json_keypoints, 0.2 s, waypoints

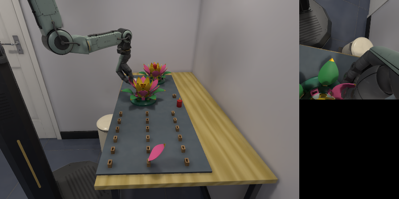R 481 5 122, 31 -47 -82, -33 76 -56, 0, tips 20 48 148, 30 64 150, 8 65 149, -13 51 67. Base. Camera -52 -815 509, 56 68 -47, 77 -64 0
{"arm": {"points": [442.9, 62.2, 220.9, 484.0, -2.4, 127.9, 477.5, 12.8, 116.6], "thumb": [19.6, 47.8, 148.2], "index": [30.4, 64.0, 149.6], "middle": [7.9, 64.7, 149.4], "ring": [-13.4, 51.4, 67.1]}, "base": [0.0, 0.0, 0.000]}

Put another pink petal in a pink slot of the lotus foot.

{"arm": {"points": [442.5, 61.4, 206.6, 483.6, -3.1, 113.6, 477.2, 12.1, 102.4], "thumb": [20.6, 53.9, 146.3], "index": [29.8, 60.8, 148.8], "middle": [7.4, 62.8, 148.2], "ring": [-13.3, 50.6, 67.6]}}
